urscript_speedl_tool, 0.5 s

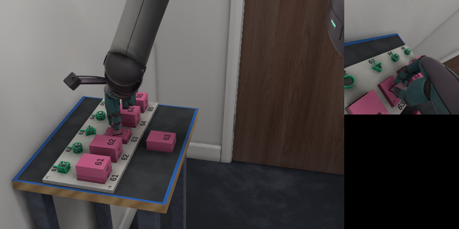R -143 527 810, -4 100 4, -23 -4 97, 6, tips 15 35 124, 24 56 126, 6 57 125, -10 43 56, -22 42 51. Base. Camera 572, -1 53 85, 100 1 0

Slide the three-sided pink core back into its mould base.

speedl(in_tool([-0.001, 0.001, 0.020, 0.00, 0.00, 0.00]), a=5)
rq_move(255)
set_thumb([0.000, 0.000, 0.000])
set_index([0.000, 0.000, 0.000])
set_middle([0.000, 0.000, 0.000])
set_ring([0.000, 0.000, 0.000])
set_little([0.000, 0.000, 0.000])
set_base([0.000, 0.000, 0.000])
